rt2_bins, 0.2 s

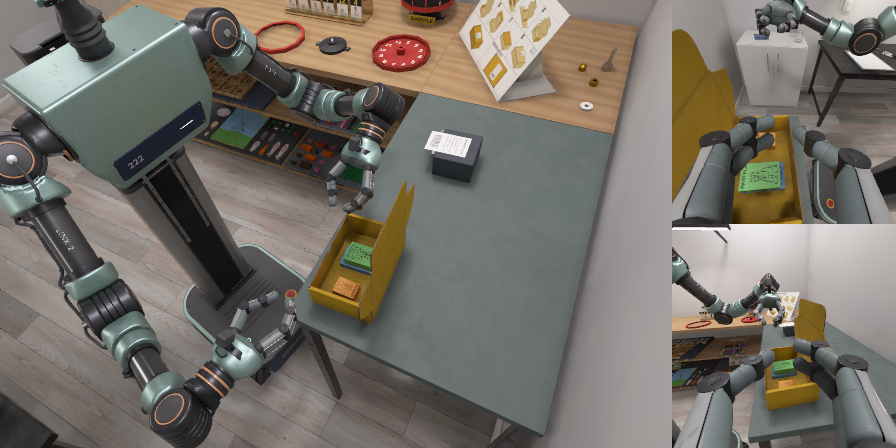R 559 -103 1082, -10 99 -9, 99 10 1, 19, tips 0 -19 146, 12 18 147, -12 17 147. L 483 158 1045, 14 -86 -49, -99 -16 1, 20, tips 0 19 146, 12 -18 147, -12 -18 147. Base. Camera 906 -241 1764, -45 39 -81, 76 64 -11

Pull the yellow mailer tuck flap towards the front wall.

0 126 127 129 128 128 128 216 128 128 128 128 128 128 128 128 128 127 127 129 128 128 128 214 128 128 128 128 128 128 128 128 128 140 130 136
